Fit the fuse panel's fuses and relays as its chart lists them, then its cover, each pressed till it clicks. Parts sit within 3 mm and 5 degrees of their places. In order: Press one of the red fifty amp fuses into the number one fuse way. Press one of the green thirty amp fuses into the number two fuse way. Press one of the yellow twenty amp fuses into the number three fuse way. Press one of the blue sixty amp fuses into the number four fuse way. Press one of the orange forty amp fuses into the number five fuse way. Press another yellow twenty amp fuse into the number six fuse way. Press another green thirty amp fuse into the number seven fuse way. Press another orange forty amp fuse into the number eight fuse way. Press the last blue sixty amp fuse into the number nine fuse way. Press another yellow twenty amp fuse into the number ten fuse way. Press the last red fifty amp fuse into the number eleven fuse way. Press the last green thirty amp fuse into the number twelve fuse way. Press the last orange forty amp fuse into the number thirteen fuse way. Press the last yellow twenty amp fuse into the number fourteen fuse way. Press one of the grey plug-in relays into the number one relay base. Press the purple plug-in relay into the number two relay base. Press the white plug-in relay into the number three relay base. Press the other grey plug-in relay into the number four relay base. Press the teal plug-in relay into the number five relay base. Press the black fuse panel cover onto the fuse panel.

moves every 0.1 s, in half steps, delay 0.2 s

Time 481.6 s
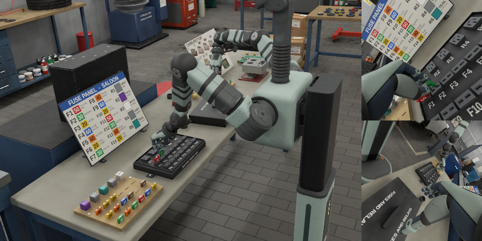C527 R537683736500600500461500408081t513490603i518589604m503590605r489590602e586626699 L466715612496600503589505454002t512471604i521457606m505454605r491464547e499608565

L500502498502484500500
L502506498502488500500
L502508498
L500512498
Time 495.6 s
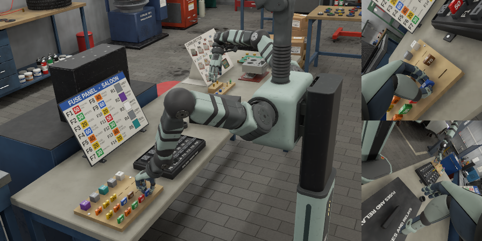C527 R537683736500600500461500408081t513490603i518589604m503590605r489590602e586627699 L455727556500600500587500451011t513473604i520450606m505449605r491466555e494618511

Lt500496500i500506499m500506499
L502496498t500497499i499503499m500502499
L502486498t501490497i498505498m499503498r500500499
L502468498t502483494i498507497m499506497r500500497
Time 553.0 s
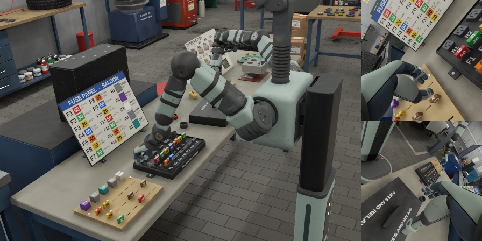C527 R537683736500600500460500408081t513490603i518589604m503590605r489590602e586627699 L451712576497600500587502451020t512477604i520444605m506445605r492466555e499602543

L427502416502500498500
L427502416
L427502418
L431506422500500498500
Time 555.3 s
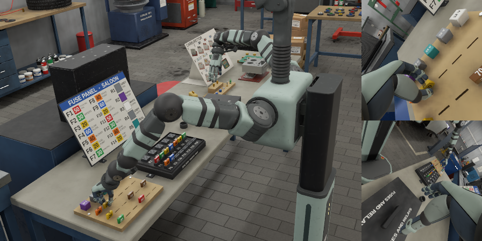C527 R537683736500600500461500408081t513490603i518589604m503590605r489590602e586627699 L418727541500600500587500451018t512476604i520446605m506446605r492466555e485627523

Lt500497500i500504500m500504500
Lt500497500i500505500m500505500
L502496498t500497500i500505500m500505500
L502492498t500497500i500505500m500505500
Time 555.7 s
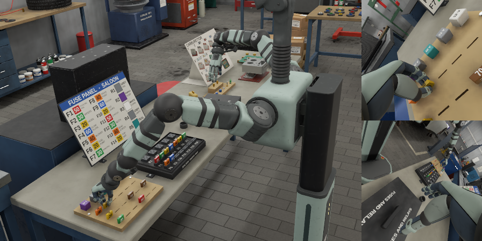C527 R537683736500600500461500408081t513490603i518589604m503590605r489590602e586627699 L418727541500600500587500451008t513472604i520451605m506451605r492466555e485627523

L502472498t500501500i500506500m499500500
L504450500t500494498i499502499m499502498
L508422506t501487496i499504498m499505497r500500498
L517408517t502482493i498506496m500508496
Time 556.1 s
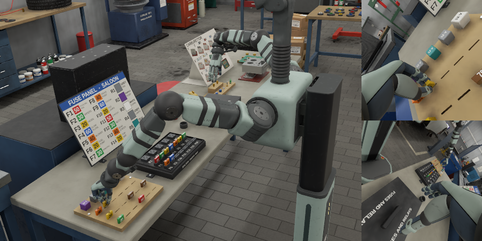C527 R537683736500600500461500408081t513490603i518589604m503590605r489590602e586627699 L418723541500600500587500451006t513473605i520455606m505454606r492466555e486625523

L541430542500500502500r500500497
L562462568t503482494i498508496m499509497
L573486580500498502500t502483494m499509496r500500498e524458535
L575496584r500500498
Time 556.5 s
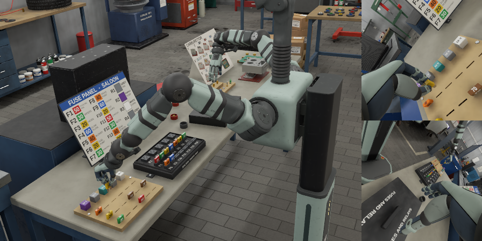C527 R537683736500600500460500408081t513490603i518589604m503590605r489590602e586627699 L424708547499600501587501451002t513470604i520455605m506454605r492466553e493611525

L575498584
L575498582i498510496r500500498
L575498582502500502500
L577498584502498502500r500499498
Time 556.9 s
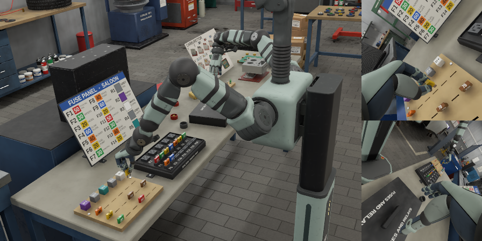C527 R537683736500600500461500408081t513490603i518589604m503590605r489590602e586627699 L440707566499600501588502452002t513470604i520455606m507455605r492466551e498603533

L577498584
L575498582
L575498582502500502500m498509495r500499498
L575498582
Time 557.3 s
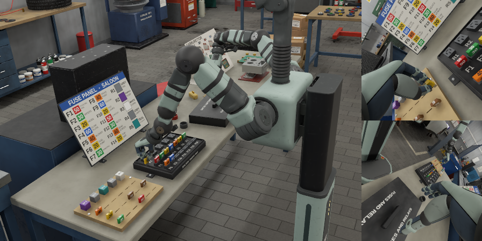C527 R537683736500600500461500408081t513490603i518589604m503590605r489590602e586627699 L456707584497600501588503453002t513470604i520455606m507455605r492465549e504597547

L575498582500498502500
L573500580
L571512574502498502500e545514581
L560526563e516526563
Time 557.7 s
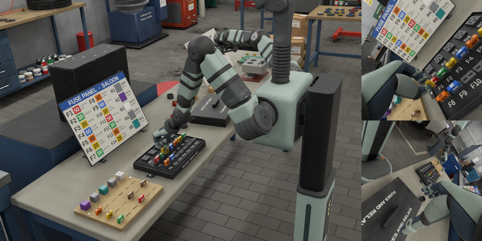C527 R537683736500600500461500408081t513490603i518589604m503590605r489590602e586627699 L472706602496600502588505453002t513470604i520455606m507455605r492464547e513595566

L534540538e489538545
L513546513e470542530
L502532500e475530514
Le488512505
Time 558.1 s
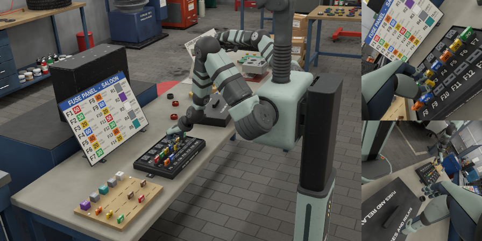C527 R537683736500600500460500408081t513490603i518589604m503590605r489590602e586627699 L483713614495600502589505454002t513470604i520455606m507455605r492464547e519600580

hold
hold
L502500498
hold
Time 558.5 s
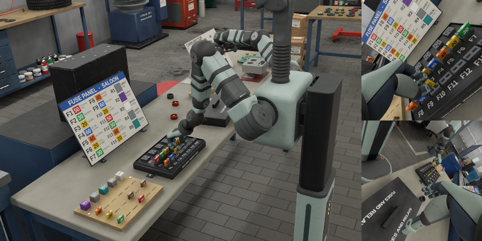C527 R537683736500600500461500408081t513490603i518589604m503590605r489590602e586626699 L483716614495600503589506454002t513470604i520455606m507455605r492464547e515603582

L500500498502500502500
L500498496506500504500
L502500496506502504500
L502506496
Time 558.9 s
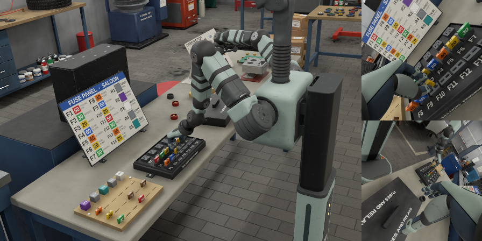C527 R537683736500600500460500408081t513490603i518589604m503590605r489590602e586627699 L482716614494600504589507454002t513470604i520455606m507455605r492464547e516603582

L500512498
L500514500e482518501
L502512498e480516497
hold
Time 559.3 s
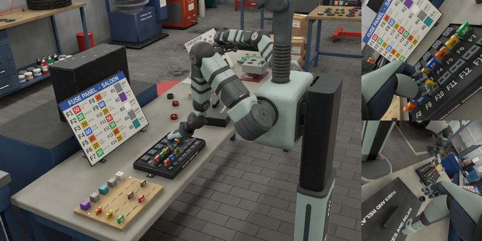C527 R537683736500600500461500408081t513490603i518589604m503590605r489590602e586627699 L482718614493600506588509453002t513470604i520455606m507455605r492464547e514605583

hold
hold
L502514496t502478491i497511495m498511495
L502524496t505464479i495519490m497518489r500500501
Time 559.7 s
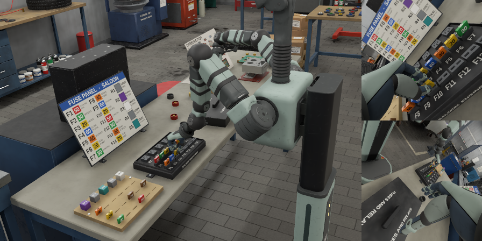C527 R537683736500600500461500408081t513490603i518589604m503590605r489590602e586627699 L482718614493600506588509453002t513470604i520455606m506455605r492464547e512606582

L502526496t508455466i493525484m496524483
L502526494
L502522494t509456465
Lr500499499
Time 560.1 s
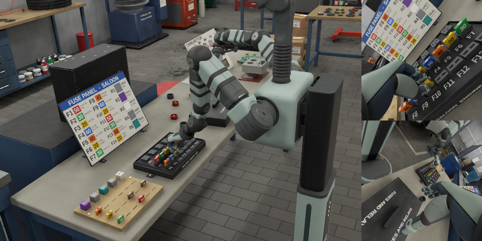C527 R538683736500600500460500408081t513490603i518589604m503590605r489590602e586627699 L482720614492600506588510453001t512469604i520456605m506455605r491464548e511608584

hold
hold
L502508496t503474487i496514494m498514493
L502500496t500499500i500501500m500501500r500501501
L502498498t500501500i500499500m499500500
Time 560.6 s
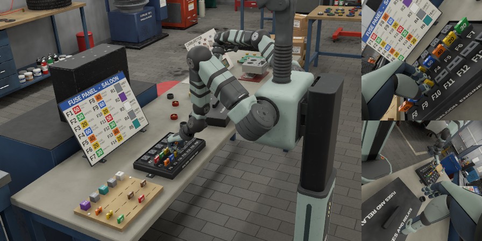C527 R538683736500600500461500408081t513490603i518589604m503590605r489590602e585627699 L482721614492599506588510454000t513468603i520456605m506455605r491463547e511609584

L504494496m499499499
R504496496 L504474494t500499499i500499499
L499454488t500500499m500499499
L484452459t500503499i500496499m500496499
